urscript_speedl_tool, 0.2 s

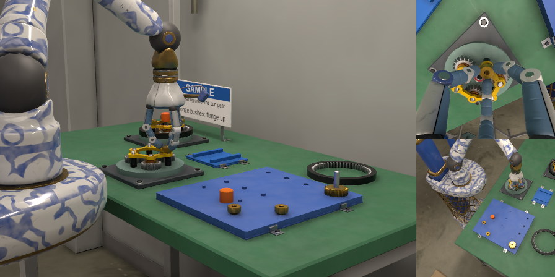R -101 321 1381, 0 100 0, -52 0 -86, 23, tips 0 -19 147, 22 9 146, -13 10 146. Base. Camera 1223, 0 22 98, 100 0 0

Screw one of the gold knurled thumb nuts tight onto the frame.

speedl(in_tool([0.073, 0.047, -0.112, 0.00, 0.00, -0.40]), a=5)
rq_move(203)
set_thumb([0.000, -0.025, 0.000])
set_index([0.018, 0.013, -0.001])
set_middle([-0.029, 0.012, 0.000])
set_base([0.000, 0.000, 0.00])
